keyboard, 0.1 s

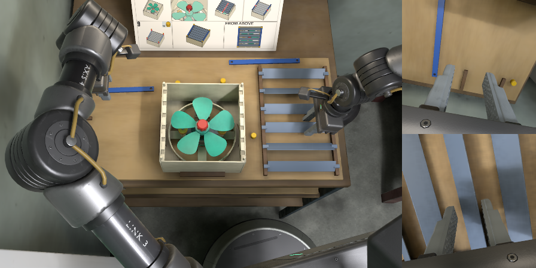R 306 999 356, -24 97 -7, 0 7 100, 32. L -214 848 396, 0 100 0, 1 0 -100, 37. Base. Camera 1045, 1 95 31, 100 -1 0

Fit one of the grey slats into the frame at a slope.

R> a1 f2 L> x1
